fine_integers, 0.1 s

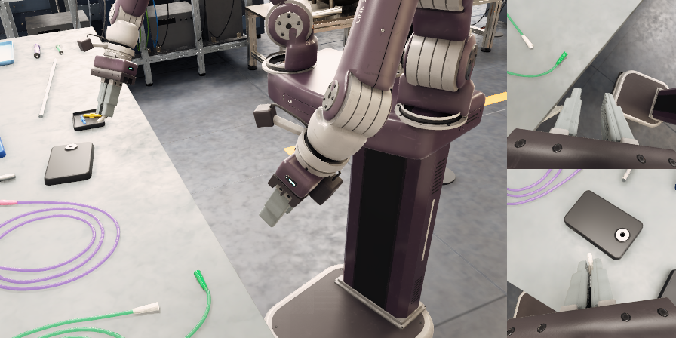R 440 -414 99, 51 18 -84, 32 -95 -1, 8. L 445 184 138, 12 -48 -87, -98 -21 -2, 30. Base. Camera 839 616 570, -54 -66 -53, -76 65 -4
44039,-41399,9891,-28850,-4784,-8452,769,44522,18436,13765,21512,-17414,5925,3028,0,0,0

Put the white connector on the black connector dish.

42989,-47357,9077,-29602,-2981,-8418,0,44353,18578,13868,21516,-17329,5856,3028,-3,1,5
